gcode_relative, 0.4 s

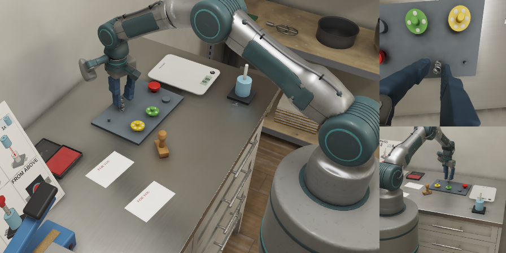R 725 171 962, -1 0 -100, 0 100 0, 28. Camera -330 865 1965, 54 -52 -66, -65 -76 7

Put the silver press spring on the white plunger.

G91 G1 X-0.8 Y-0.3 Z-10.7
